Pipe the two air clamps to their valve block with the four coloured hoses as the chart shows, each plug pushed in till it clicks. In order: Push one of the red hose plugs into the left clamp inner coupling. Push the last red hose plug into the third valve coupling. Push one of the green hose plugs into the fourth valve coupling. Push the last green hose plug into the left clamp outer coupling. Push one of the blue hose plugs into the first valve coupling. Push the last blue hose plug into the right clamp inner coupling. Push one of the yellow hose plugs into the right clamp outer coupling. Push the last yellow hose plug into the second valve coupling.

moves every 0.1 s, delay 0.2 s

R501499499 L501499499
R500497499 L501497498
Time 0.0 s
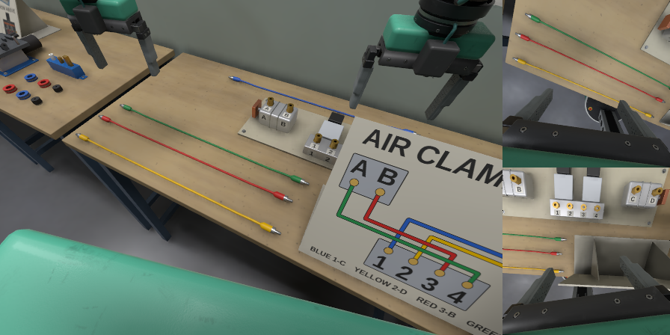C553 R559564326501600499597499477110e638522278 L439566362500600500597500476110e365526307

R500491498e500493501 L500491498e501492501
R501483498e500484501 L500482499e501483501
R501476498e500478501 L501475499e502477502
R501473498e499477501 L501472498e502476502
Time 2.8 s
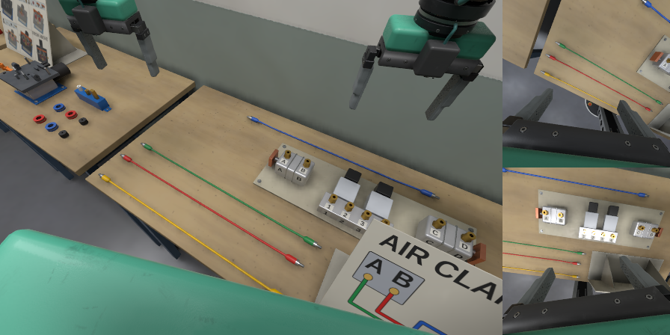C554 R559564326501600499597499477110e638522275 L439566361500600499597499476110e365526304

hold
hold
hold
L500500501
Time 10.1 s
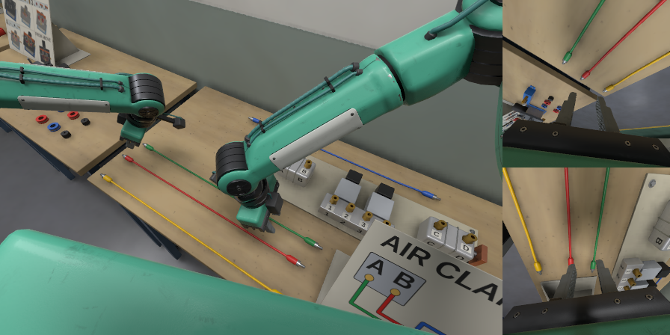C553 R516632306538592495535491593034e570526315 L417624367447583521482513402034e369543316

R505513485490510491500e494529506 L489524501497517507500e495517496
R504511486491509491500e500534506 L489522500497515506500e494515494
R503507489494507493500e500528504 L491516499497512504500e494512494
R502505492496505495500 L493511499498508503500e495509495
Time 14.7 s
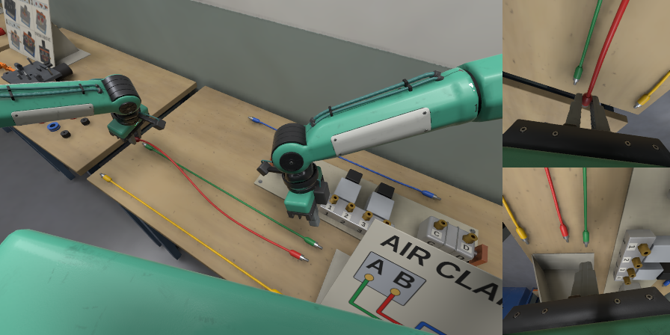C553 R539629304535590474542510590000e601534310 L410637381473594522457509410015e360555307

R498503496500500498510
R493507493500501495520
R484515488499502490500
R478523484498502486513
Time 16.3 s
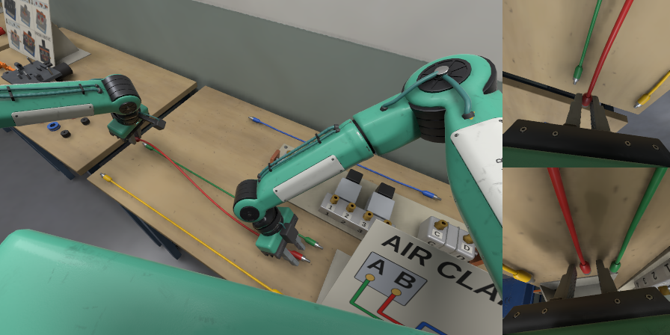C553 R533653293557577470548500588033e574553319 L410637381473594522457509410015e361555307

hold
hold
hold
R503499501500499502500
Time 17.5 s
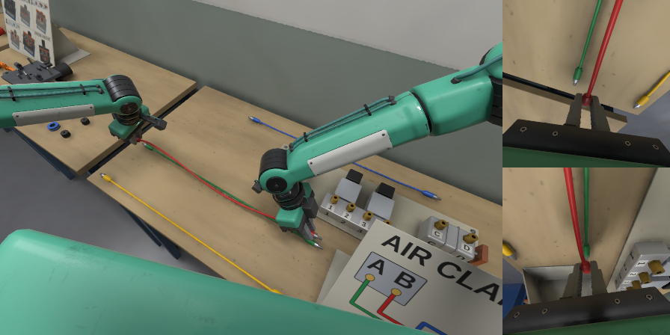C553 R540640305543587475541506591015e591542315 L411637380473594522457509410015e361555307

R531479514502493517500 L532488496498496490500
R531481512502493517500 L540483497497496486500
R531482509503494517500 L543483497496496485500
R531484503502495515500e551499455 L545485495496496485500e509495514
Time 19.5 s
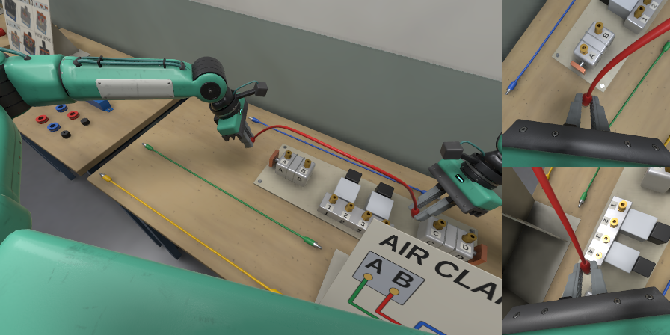C553 R592620307457589485493513599015e661547236 L505619360542591505488511401015e390557335

R493503522502496512500 L548495489497496487500e525514511
R489505516502495513500 L544498491497496487500e523516509
R485506509502495513500 L540501494497496486500e519519506
R481508501502496513500 L534506497497496486500e517521504
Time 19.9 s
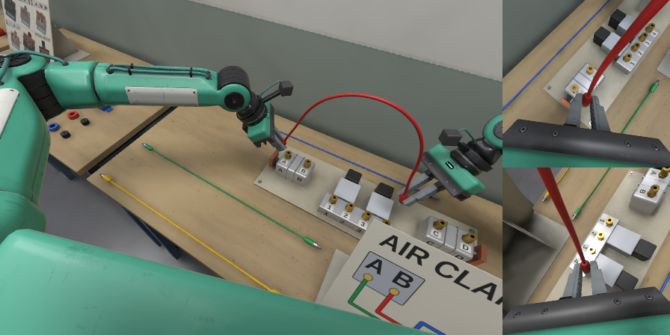C553 R589622317443581484484508598015e659549244 L526617355557582503496507400015e400561340

R477509494502495513500 L529509500497496486500e512526501
R478508491501496511500 L522508501497496488500e510523500
R483505493501497508500 L514506501498497491500
R490502495501498505500 L507503501499498495500
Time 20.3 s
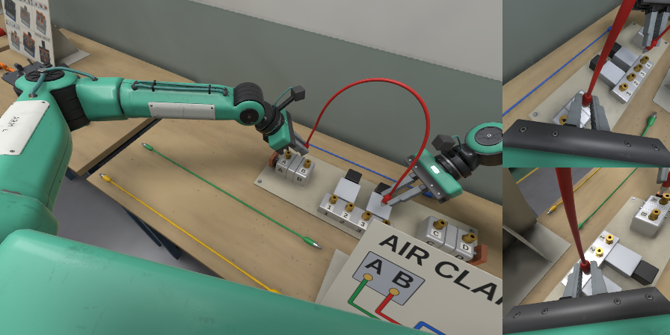C553 R581626317430569481475502597015e658554248 L541620354572569503502501400015e408570342

L502501499
R499499499 L500499499501500499500
hold
hold
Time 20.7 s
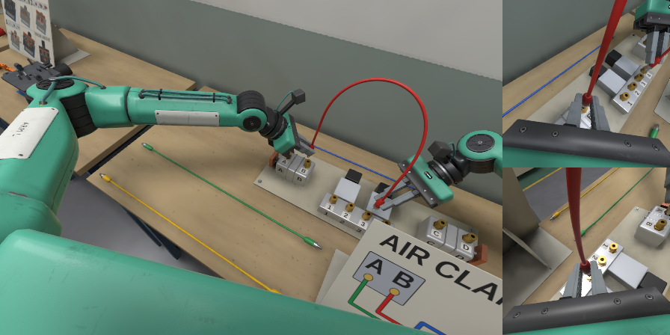C553 R578627315426564479473500596015e658557249 L544621355576565503505500400015e409574341

hold
R498499499
R497499499 L497500499
hold
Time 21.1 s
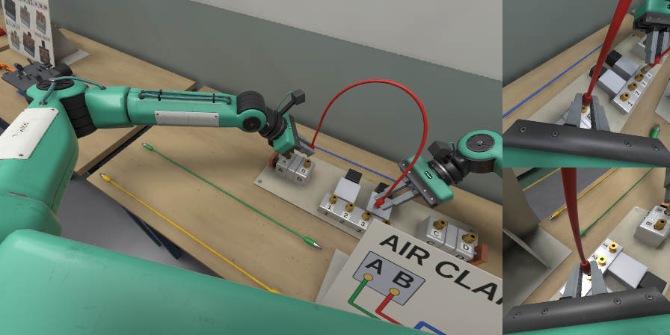C553 R578627316426564479473500596015e658557249 L544621355576564504505500400015e409574341

hold
hold
hold
R499500499 L500499499
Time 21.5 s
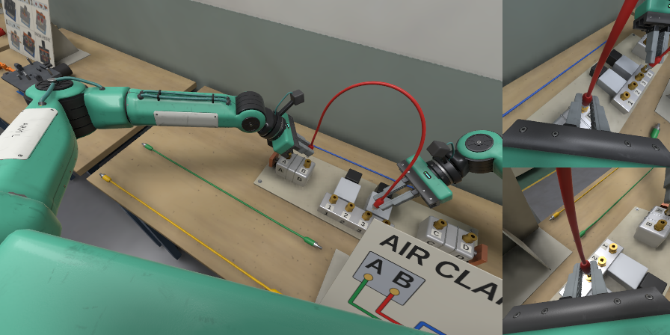C553 R577627316426564479473500596015e658557249 L544621355576564504505500400015e409574341

R498505499 L502502498
R497510498 L504505498
R498511498 L503507498
R499510498e498501506 L500508499
R499509499500500500500 L498509499
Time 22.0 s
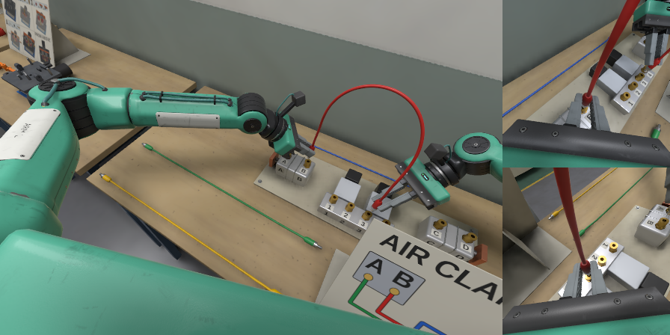C553 R577629316426564479473500596015e658558250 L545623355576564504505500400015e410575341

R498508500 L498510499
R499509499 L499509499
R500510499 L499509499
R499512499 L500512499
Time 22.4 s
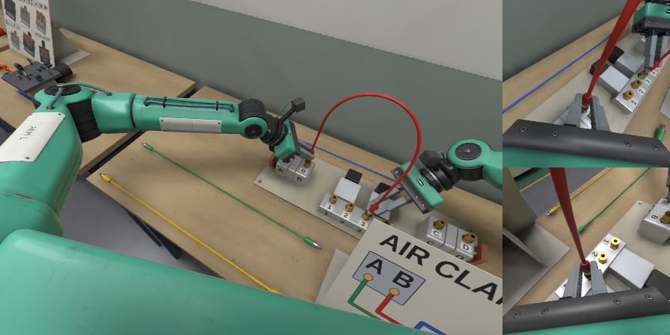C553 R577634315426564479473500596015e657559251 L545627355576564504505500400015e410578341

R499512499 L500513499
R499513499 L500513499
R499513499 L500514499
L500512499
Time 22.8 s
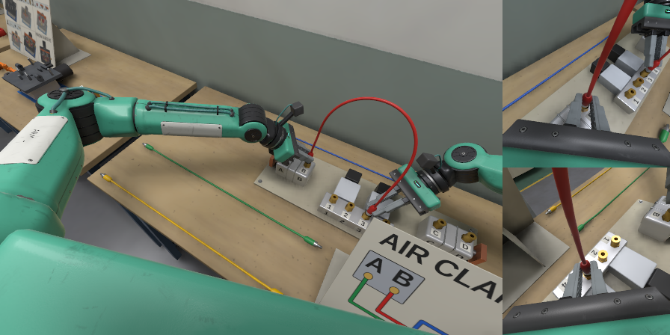C553 R577637316426564479473500596015e657561253 L545629355577563504505501400015e411580341

L500510499
R499508499 L500507499
R499504499 L500503499
R499501499 L500500499
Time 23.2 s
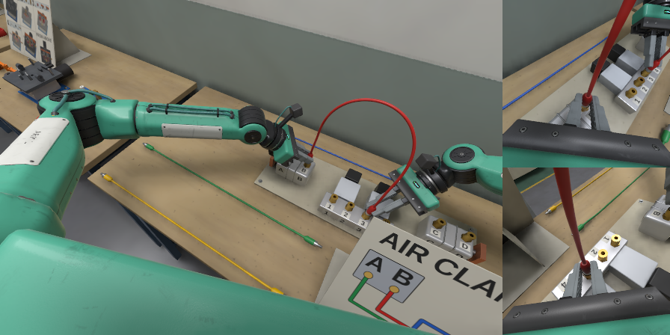C553 R578637317425563479473500596015e657562254 L545630356578563505505501400015e411581342

R499499499 L500497499
R499498499
hold
hold
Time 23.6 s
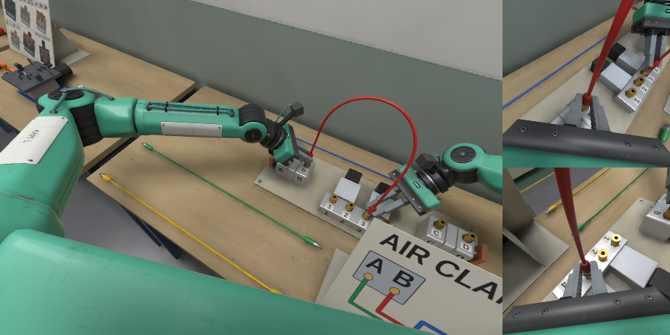C553 R577636315426563479473500596015e657561252 L545630355577564504505500400015e411580341

hold
hold
hold
hold
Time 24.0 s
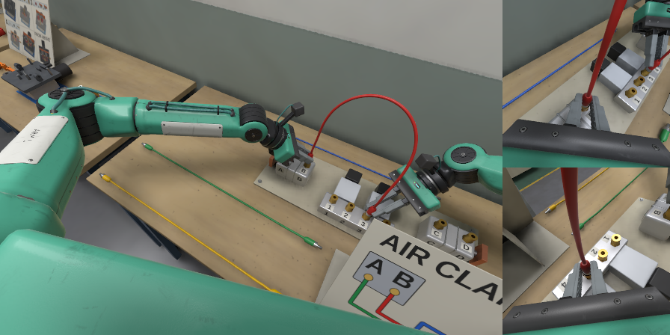C553 R577636315426564479473500596015e657561252 L545630355576565504505500400015e411579341

hold
R499498499500500500510 L499497499500500499510
hold
hold
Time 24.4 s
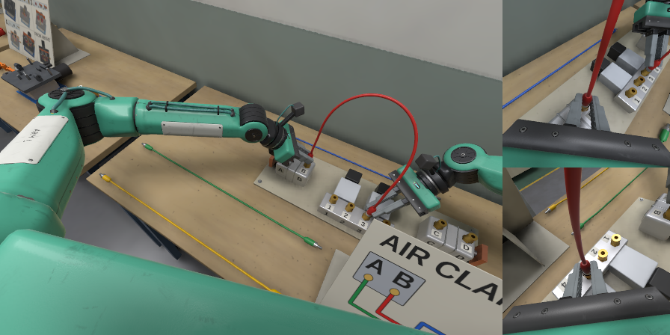C553 R577637315426564479473500596015e657561251 L545630354576565504505500400015e411579340

hold
R501500499 L498500499500500501500
R504497498500501498500 L495497499501500502500
R510494497500502495500e502490496 L490494498501501503500
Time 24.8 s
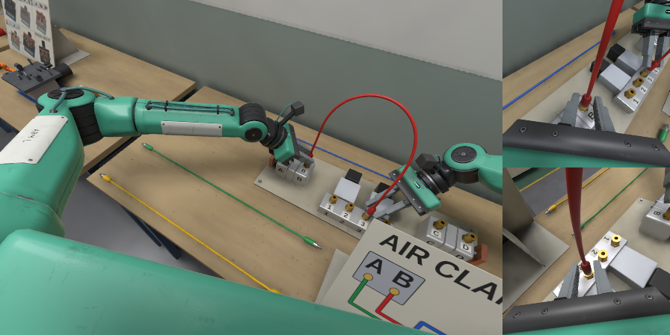C553 R577636315426564479473500596025e657561252 L545629355577564504505500400025e411579341

R516491495499503492500 L483491497501502505500e490486500
R522487494498504490500 L477488497502502507500e489480500
R526482491499505488500 L474486497502502508500e486478499
R525477489500504487500 L472488497502503509500
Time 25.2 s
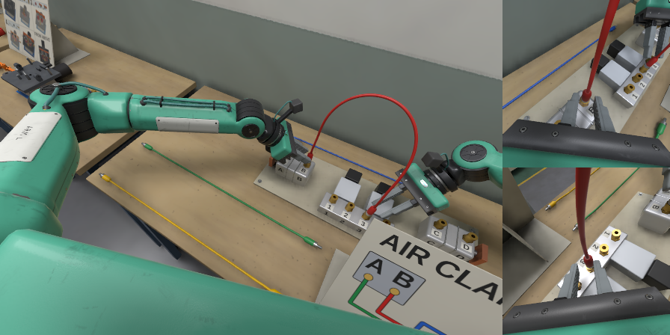C553 R581634314430569481476503597025e658557249 L541627354574568503503501400025e408576341

R517469487500504488500 L469489500503504510500
R506462486501503489503 L467492503503504511500
R493458485502502490500 L466496505503504512500
R483456486502501491500 L466499506503504512503
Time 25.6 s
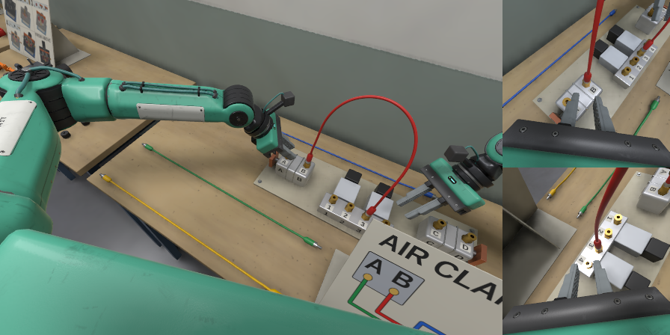C553 R591625310442580484483507598025e661551238 L529622354564577503499506400025e401567340

R476456487502501492500 L465501507503503512500
R471457489502502492500e497480507 L464501508503504513500e491484497
R467460492501503492500 L463501509503504514500
R463463495500503492500 L462501509503504514500
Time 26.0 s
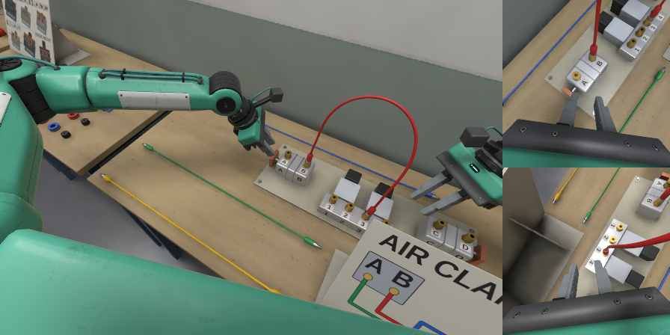C553 R586607305453588489487506599028e661545233 L515622357550586504492510401028e396562338

R458468499500504493500 L461502509504504514500
R454472503499505493503e482467543 L460502510504504514503
R452478505498506493500e473462550 L460502509504504514500
R451484508497506492500e467462554 L460503509503504514500
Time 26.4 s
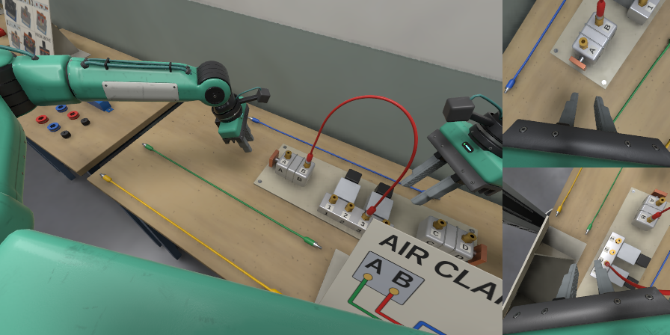C553 R571591303464593492493505600028e658535242 L500623361532594506483512402028e391556336

R451491511496507492500e460466556 L460503509503505514500
R455499513495508491500e455471555 L460503509504505514500e493491495
R464512513495508490500e455479550 L461504508504504514500e495492496
R474525513496508488503 L464504508504504514500e496494497
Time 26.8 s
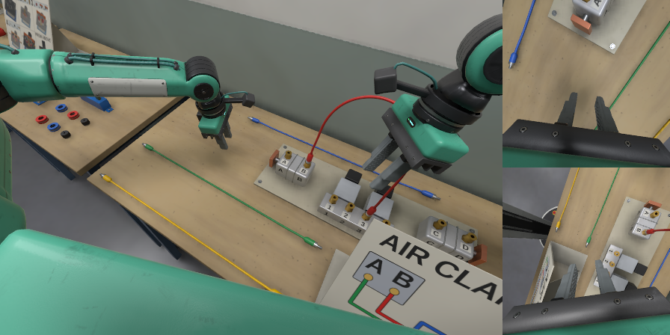C553 R551584307475596491503510599031e644518265 L483624366513599510474513404031e387552333

R484538514496508487500 L467505507504504513503e498496498
R491546515495508486500 L469505506503504513500
R495549514495508485500 L470505506503503512500
R498547511496508484500e458512536 L471505506503503512500
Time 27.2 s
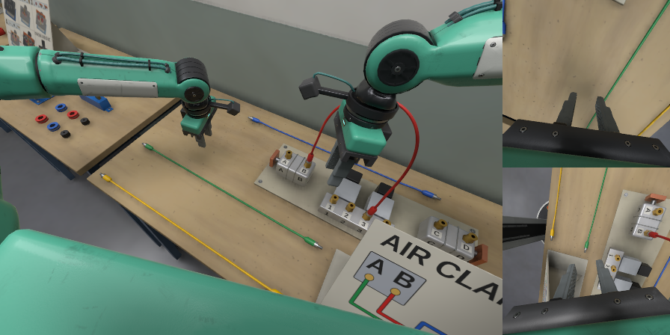C553 R539594313491599486517515597034e626512284 L467626370495599515465513407034e384549331

R500544508497508484500e457513532 L471504506503504511500
R502541506497507484500e457515529 L472504505503504511500
R503539504497506483500 L473504505503503511500
R503537502498506483500 L473505506503503511500
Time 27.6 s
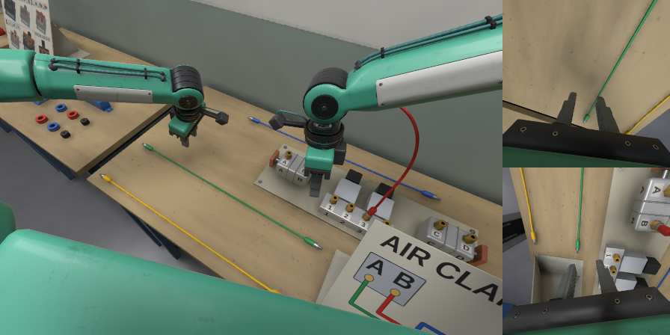C554 R538615319512597479533516593034e608516300 L454629373479596520459510410034e382549329

R502534499498507483500 L471506506503503511500
R499531494497507483500e457521519 L469508506504504511500e496500498
R493524486497506484500e462523516 L465511507504504512500
R488518480498505486500e470531514 L463512508503504513500
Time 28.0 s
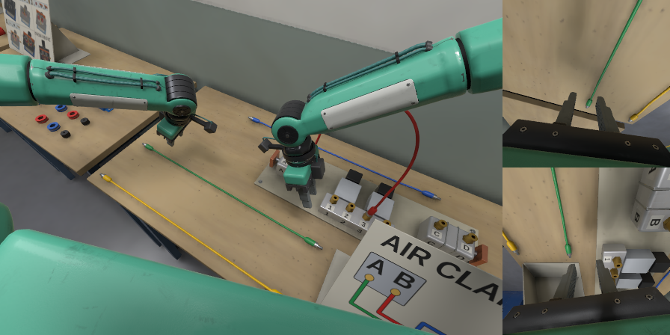C553 R539631320534590473545510589034e591524310 L442632376465590526453507412034e380549327

R484511478499504489500e475525510 L464513507503503512500
R484507478499503491500 L469512506503503510500
R488504483499502494500e483512504 L476509504502503508500
R492502488500502496500e493513503 L485504503502502505500e497508498
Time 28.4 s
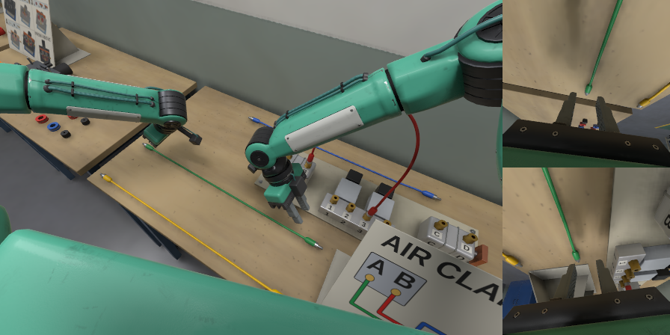C553 R534639313549580466553503585034e577534316 L427638380452582532447502415034e378550325

Re497509502 L494501501e499507498
hold
R501500498
hold
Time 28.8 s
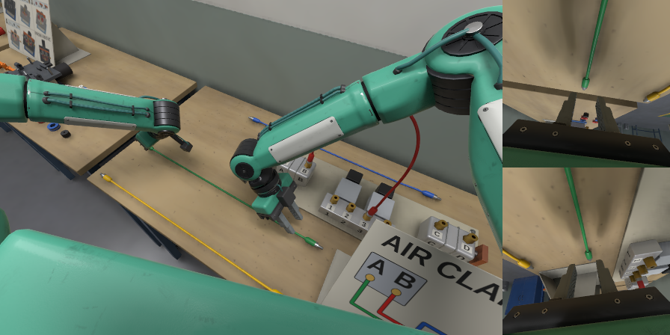C553 R530641309554577465555499583034e572538318 L420641382447577536445500417034e376552324

hold
R501499499
R502499499 L502498498
L503498498
hold
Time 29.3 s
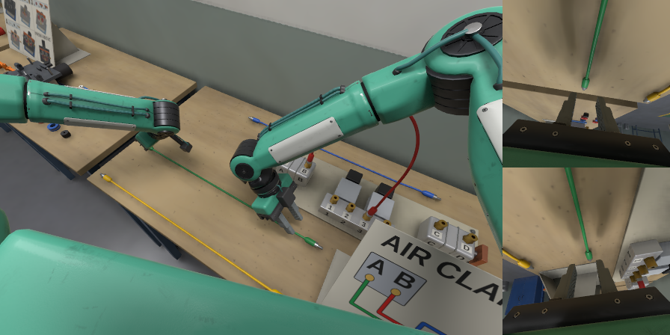C553 R530641308554577465555500583034e572539318 L419641382447577536445500417034e376552324

hold
hold
R507504496 L498503501500500501500
R513510493 L496509503
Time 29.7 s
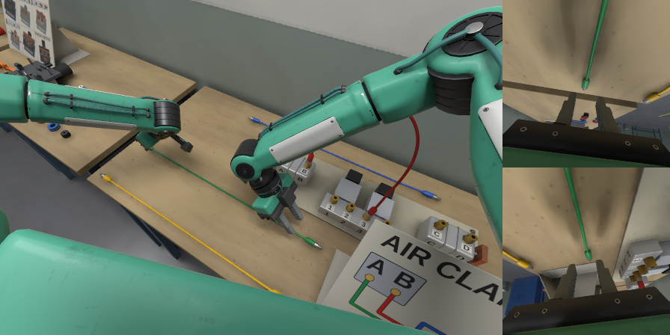C553 R531641308554577465555500583034e572538318 L420641382447577536445500417034e376552324

R521518489500499500500 L493517506
R525523486e518517500 L491522508
R521522488e524526499 L490521508
R515518490e523529499 L490517507e503508503
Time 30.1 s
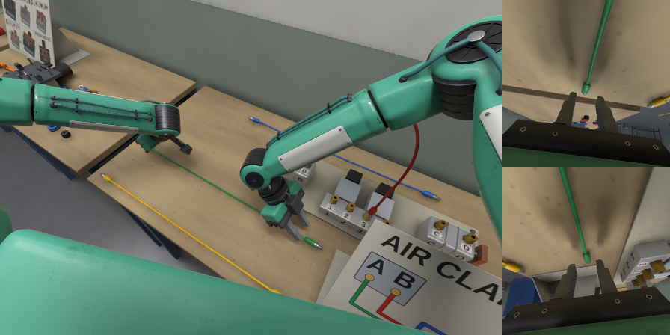C553 R537646305554577465555500584034e575541318 L417646384446576535445500417034e377554325

R510512493e518525498 L492511504
R506507495e511516499 L495506502e502501502
R503504497
L498501500
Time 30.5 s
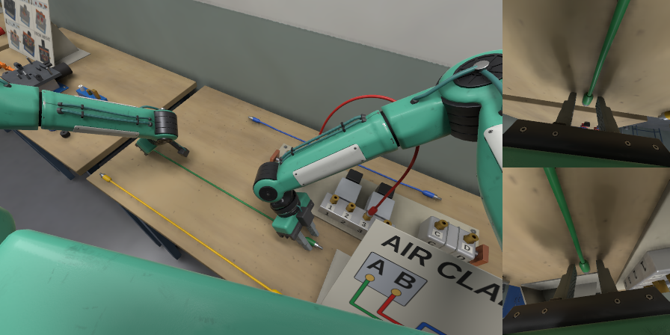C553 R542652302554577465555500584034e584550317 L414652387446576536445500417034e378557325

hold
hold
R501502499500500501467 L500501500500500500467
hold
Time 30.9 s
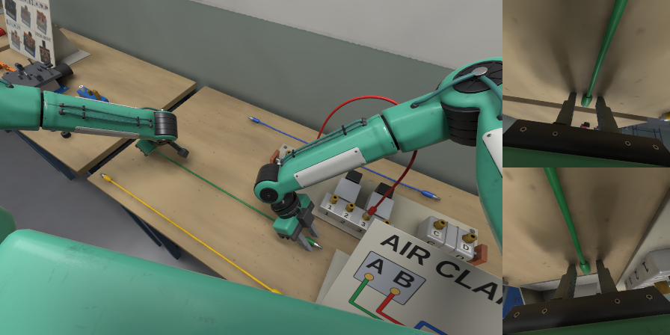C553 R543654302554577465555500584033e585553317 L413653388446576536445500417034e378558326

hold
hold
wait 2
R500498499500499501500 L500498500500499499500
R499492499500499503500 L500494501500499497500
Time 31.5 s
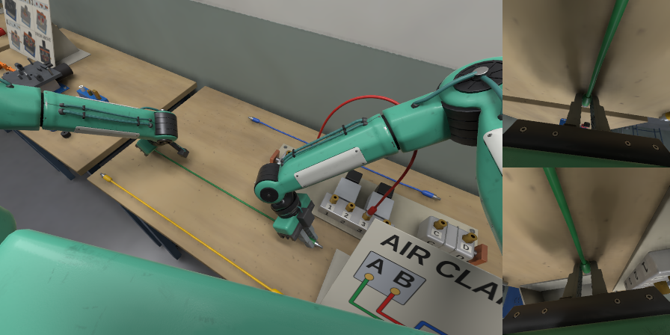C553 R543653302554577465554500584015e586553317 L413653388446576536445500417015e378558326

R498481500501498505500 L502486503499498495500
R496468500501497508500 L503477504499497493500
R495460500501495511500 L504471506499496491500
R495455501502495512500e522469489 L505467507498496489500
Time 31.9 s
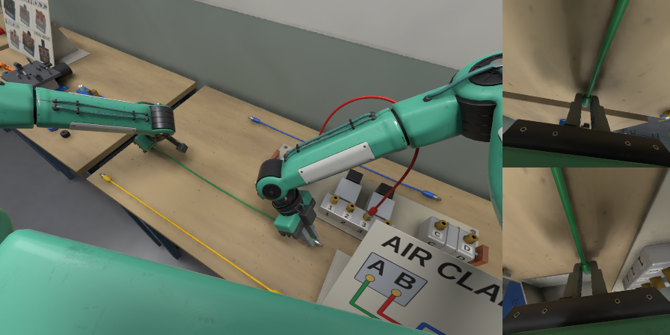C554 R542648302550580467552502585015e588550316 L414650388450580534447502416015e377556324

R497453502502495512500e525468486 L508466506498496489500
R501451501502495512500e529470482 L512466503498496489500
R507450501501495511500e537470477 L518465500498496490500
R513449500501496511500e538473473 L523462497498496490500
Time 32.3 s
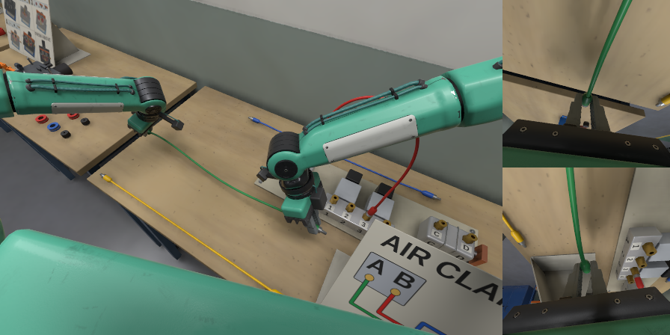C553 R540629303538588473545508589015e598537311 L416637392461587529452507412015e372552320

R517448500501496511500e542475468 L526462494498496490500
R518447500502495511500e539479466 L527462493499496490500
R517448500502495510500e537482465 L527464493499496491500
R517448500502496510500e535486464 L527464494498496491500
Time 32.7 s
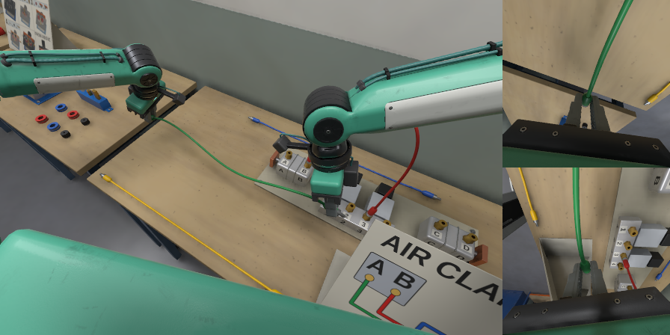C553 R545607304524594477537513592015e615524299 L425621390473593524459511410015e370547318

R517448500501496511500e533489463 L527463494498496490500
R518448500501495511500e530492464 L527463494498496490500
R520453501501495510500e527498467 L528467492498496490500
R522461502502496510500e526504468 L531473490498496490500
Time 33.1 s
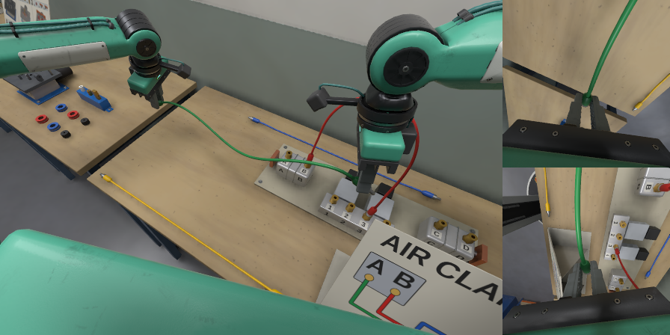C553 R552585305510598480528516595015e630517283 L437606388485597521466515407015e371543319

R525474505502496510500e526511470 L536482488498496489500
R529488508501496510500e526517472 L542491486498495489500
R533498510501496510500e524522474 L545498484498495489500
R534503511502496510500e522523474 L547502482498496488500
